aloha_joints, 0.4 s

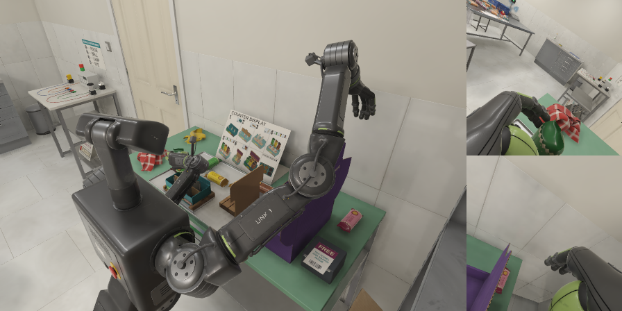R joints 121 23 -66 43 -116 102 -155, 601 -260 1381, 0 0 -100, 98 -19 0, 96, tips 15 -12 123, 21 106 124, 4 106 125, -13 107 122, -28 104 102. L joints 22 8 -4 107 -69 -105 131, 461 443 1032, 60 71 -36, 76 -65 0, 49, tips 15 -14 124, 24 -79 125, 6 -78 125, -10 -42 56, -22 -42 51. Torso joints 452. Base. Camera -154 -540 1732, 60 60 -54, 69 -72 -2
[0.379, 0.143, -0.072, 1.869, -1.201, -1.836, 2.291, 0.51, 0.015, -0.014, 0.124, 0.024, -0.079, 0.125, 0.006, -0.078, 0.125, -0.010, -0.042, 0.056, -0.022, -0.042, 0.051, 2.113, 0.393, -1.159, 0.748, -2.023, 1.784, -2.704, 1.00, 0.015, -0.012, 0.123, 0.021, 0.106, 0.124, 0.004, 0.106, 0.125, -0.013, 0.107, 0.122, -0.028, 0.104, 0.102, 0.452, 0.000, 0.000, 0.000]

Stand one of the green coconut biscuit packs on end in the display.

[0.267, 0.164, -0.066, 1.902, -1.127, -1.741, 2.360, 0.35, 0.017, -0.043, 0.118, 0.023, -0.063, 0.122, 0.005, -0.063, 0.121, -0.011, -0.042, 0.056, -0.022, -0.042, 0.051, 2.112, 0.395, -1.159, 0.752, -2.023, 1.785, -2.702, 1.00, 0.015, -0.012, 0.123, 0.021, 0.106, 0.124, 0.004, 0.106, 0.125, -0.013, 0.107, 0.122, -0.028, 0.104, 0.102, 0.452, 0.000, 0.000, 0.000]
